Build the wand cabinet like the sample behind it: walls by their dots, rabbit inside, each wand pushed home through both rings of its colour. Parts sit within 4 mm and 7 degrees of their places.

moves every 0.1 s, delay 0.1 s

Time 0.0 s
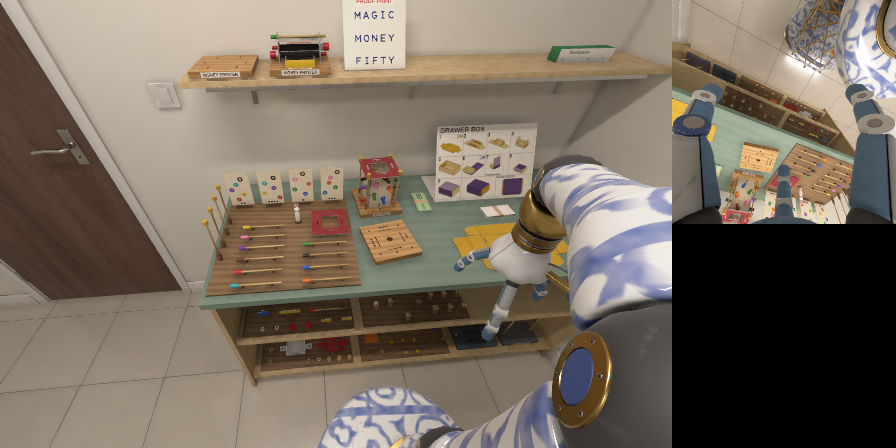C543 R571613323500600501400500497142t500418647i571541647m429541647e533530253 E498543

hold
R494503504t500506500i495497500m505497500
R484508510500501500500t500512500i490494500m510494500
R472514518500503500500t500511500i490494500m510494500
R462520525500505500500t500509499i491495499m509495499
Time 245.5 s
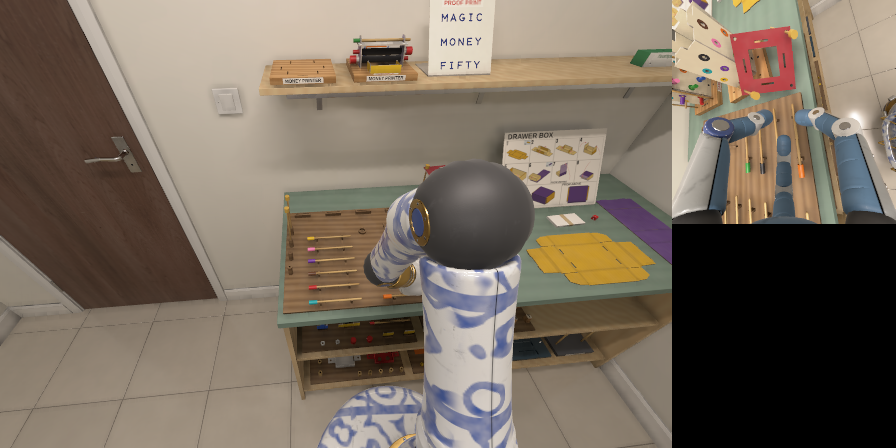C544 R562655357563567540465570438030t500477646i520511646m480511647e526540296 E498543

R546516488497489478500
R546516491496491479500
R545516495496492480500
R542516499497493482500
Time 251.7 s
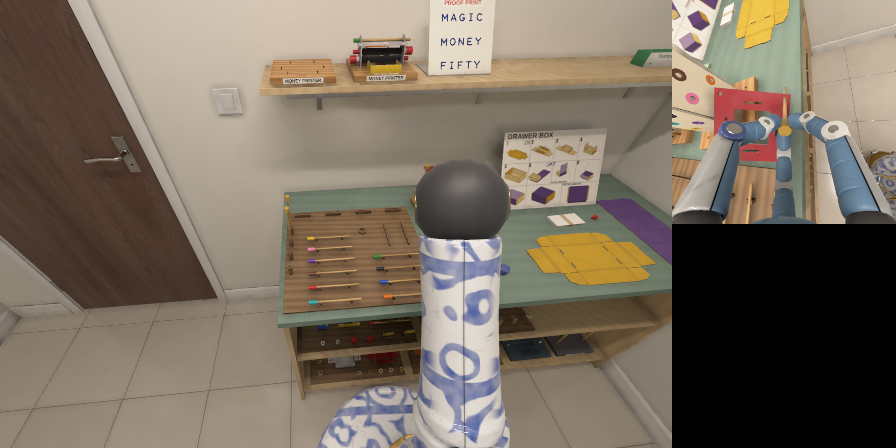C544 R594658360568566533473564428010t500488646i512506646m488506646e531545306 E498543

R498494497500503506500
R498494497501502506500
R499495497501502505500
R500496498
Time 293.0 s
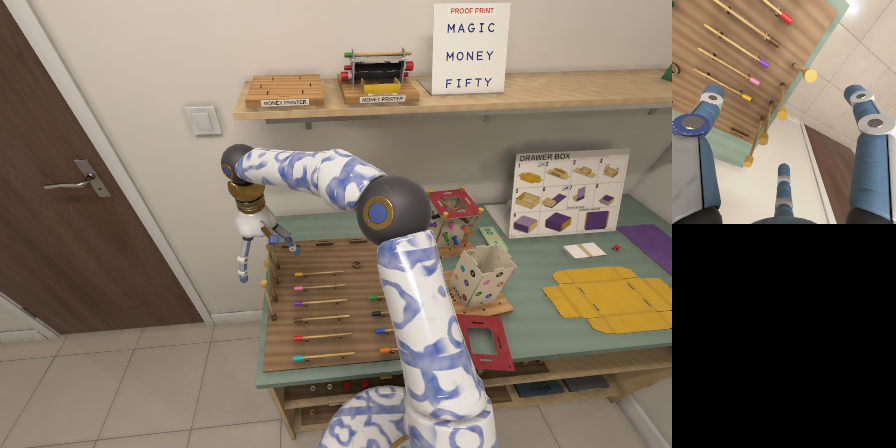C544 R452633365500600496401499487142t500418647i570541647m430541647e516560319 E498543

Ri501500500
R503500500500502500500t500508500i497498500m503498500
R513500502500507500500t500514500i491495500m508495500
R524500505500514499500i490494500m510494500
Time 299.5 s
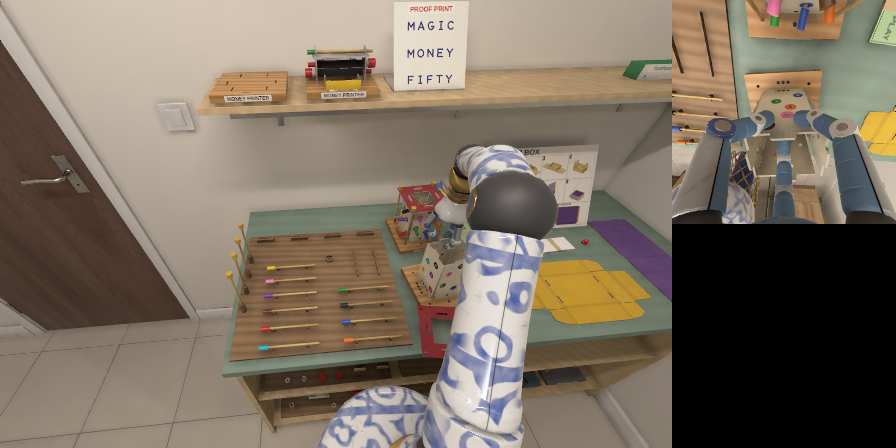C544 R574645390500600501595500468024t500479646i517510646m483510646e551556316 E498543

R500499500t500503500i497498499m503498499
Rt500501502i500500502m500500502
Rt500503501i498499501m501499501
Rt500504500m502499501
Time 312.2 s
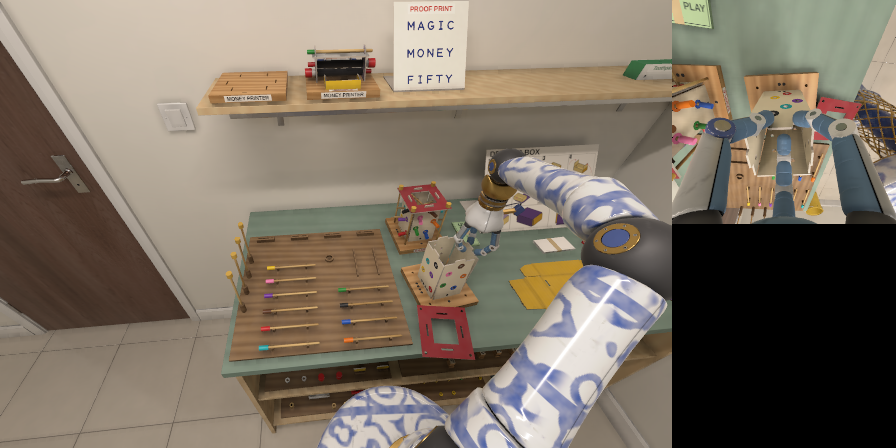C544 R589644380500600500469500405026t500478646i517510647m482511646e584562301 E498543

Rt500501500i498499500m501499500
Rt500503499i496498498m504498498
Rt500502501i500500501m500500501
Rt500503501i498499501m502499501
Rt500503501
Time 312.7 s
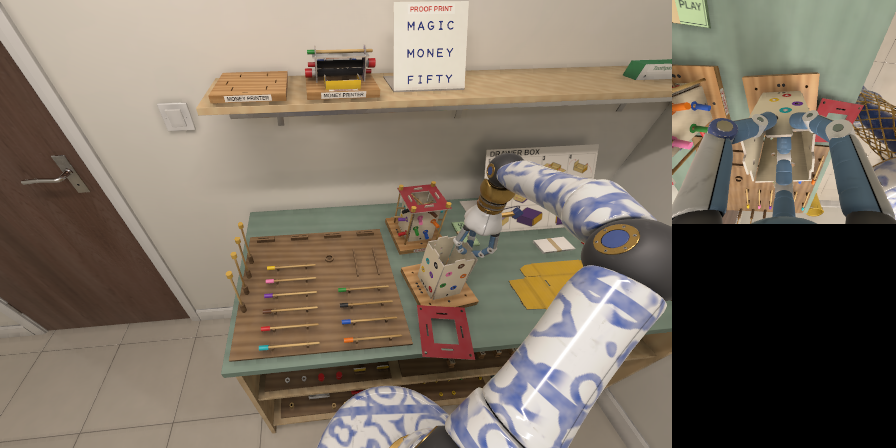C544 R589645380500600500469500405018t500483646i514508646m485509645e585562301 E498543

Rt500504501i497498501m503498501
Rt500505500i496498500m504498500
Rt500505500i495497500m504498500
Rt500506500i495497500m505497500
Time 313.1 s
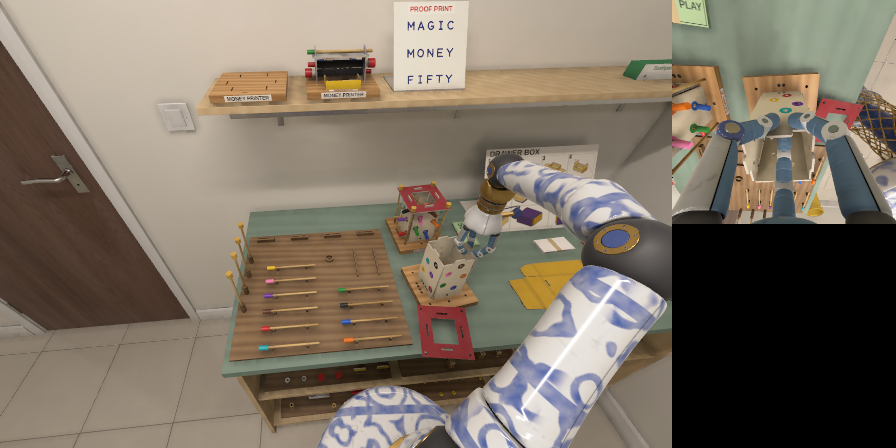C544 R589645380500600500469500405010t500488647i511506647m488507647e585562301 E498543

Rt500505500i495497500
Rt500505500i494497500m500500499
Rt500503498i495498497m505497497
Rt500505496i492496494m509494494
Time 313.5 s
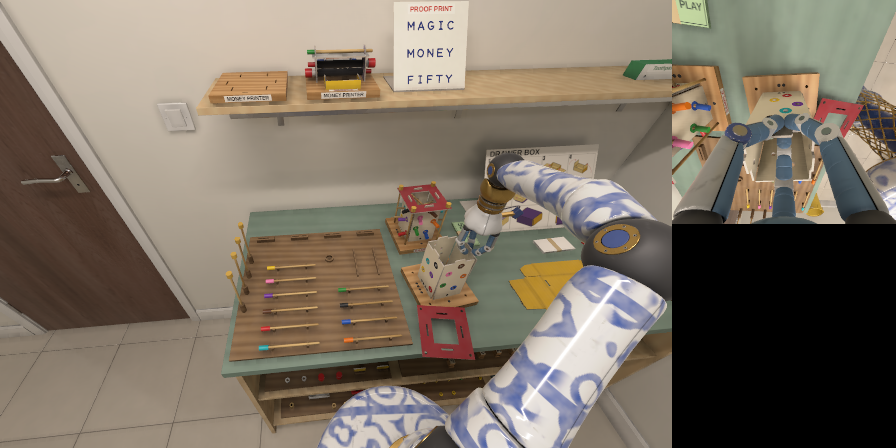C544 R589645380500600500469500405003t500492648i507504648m489506647e585562301 E498543

Rt500506496i492495494m510494495
Ri491496495
hold
hold
R498500500
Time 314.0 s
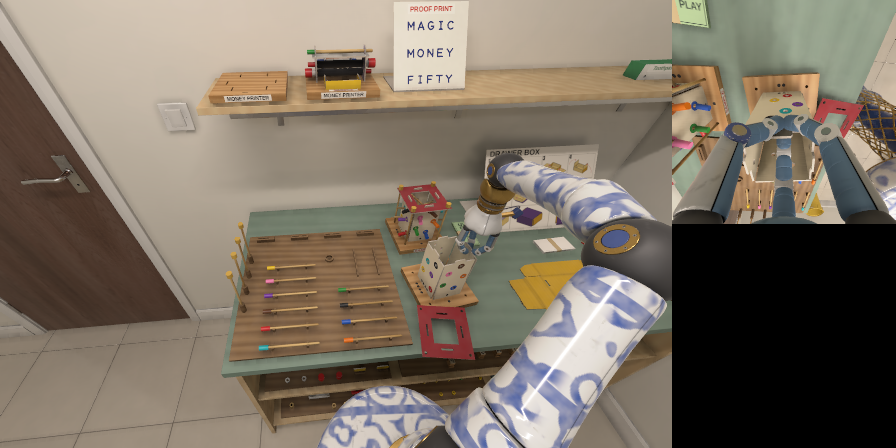C544 R589645380500600500469500405001t500492646i507503647m491505647e585562301 E498543

R497501499
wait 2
R500500500
hold
Rt500505498i494497497m507496497
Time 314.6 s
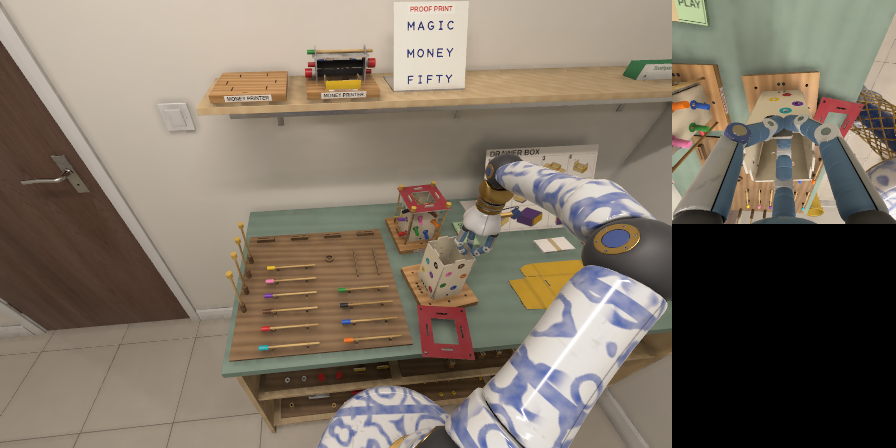C544 R588645380500600500469500405003t500492646i508503647m490506647e584562301 E498543

Rt500502499i498499499m502499499
Rt500499500i501500500m499500500
Rt500498500i501501500m499501500
Rt500498500i502501500m499501500
Rt500497500i502502500m498501500
Rt500497500i503502500m497501500
Ri502501500m498501500
Rt500498500i502502500m500500499
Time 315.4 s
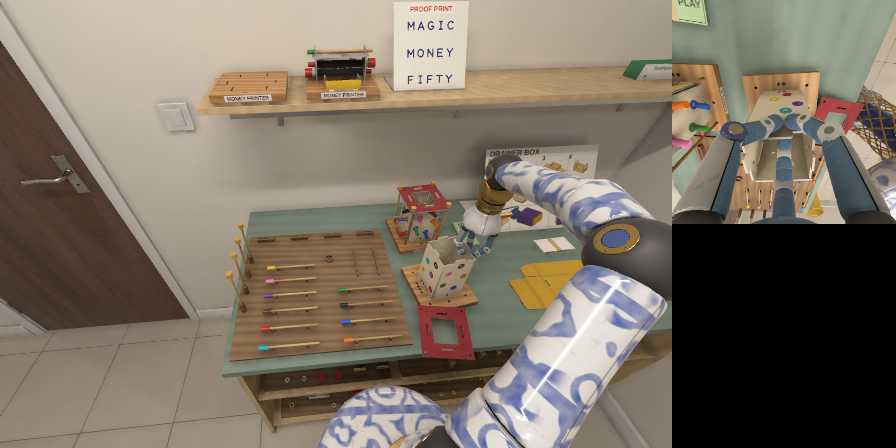C544 R588645380500600500469500405009t500488646i510505647m487507647e584562301 E498543

Rm501499500
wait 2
Rt500497500i503501500m499501500
Rt500496500i504502500m497502500
Ri503502500
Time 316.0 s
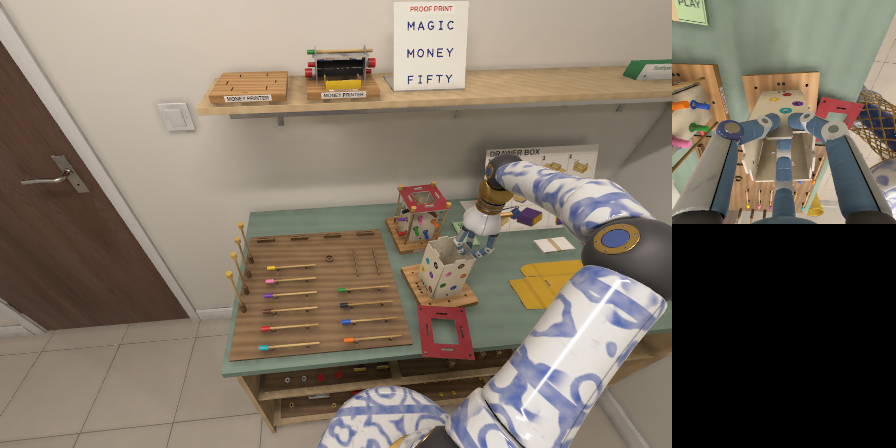C544 R588645380500600500469500405015t500484646i513507647m487507647e584562301 E498543

Rt500498500
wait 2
Rt500497500i502501500m498501500
Rt500496500i503502500m497502500
Rt500497500
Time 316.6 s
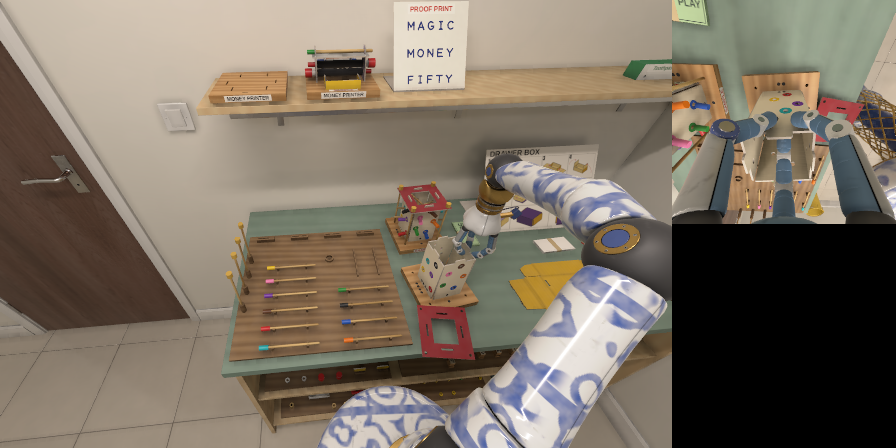C544 R588645380500600500469500405022t500480646i516509647m483509647e584562301 E498543

hold
hold
hold
R500488500t500495500i504502500m496503500e501498497
R500478500500502500500
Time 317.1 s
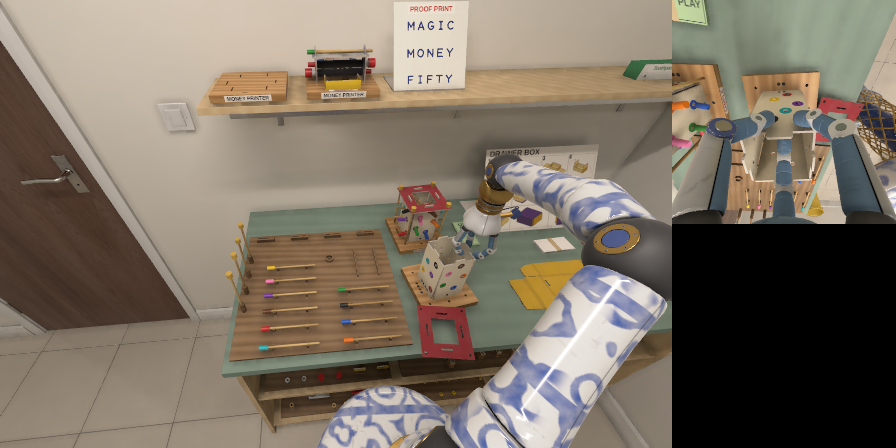C544 R588643380500600500469500405028t500478646i519511647m481511647e585562301 E498543

R498478497500512500500i504502500
R495485494500524500500
R491491490500534500500
R489495486500540500500
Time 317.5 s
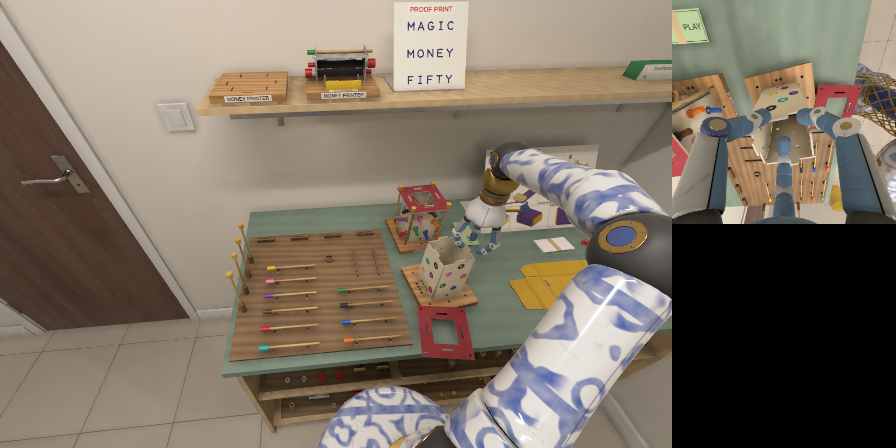C544 R586637377500600500440501420035t500474646i522513647m478513647e581556298 E498543

R487496485500544500500
R487497485500544501500
R488498485500544501500
R488499485500544500500
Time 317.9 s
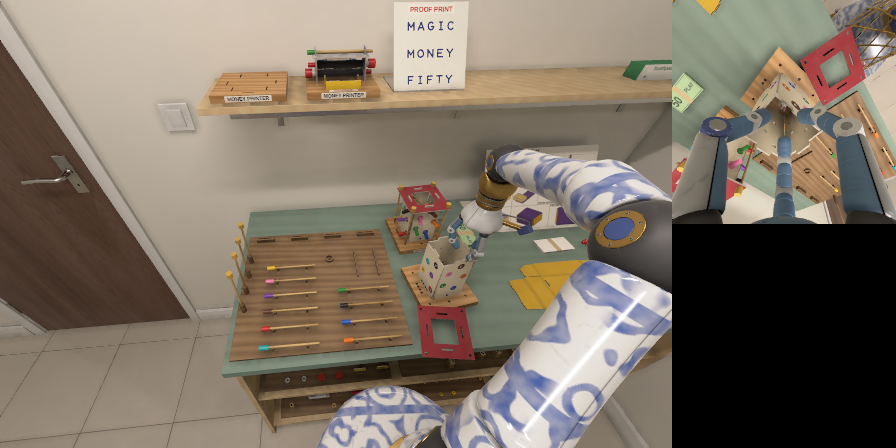C544 R581635371500600501404500472036t500474646i522513647m478513647e573548293 E498543

R488498486500543500500
R490499488500538500500
R494504492499527500500
R497508497499516500500
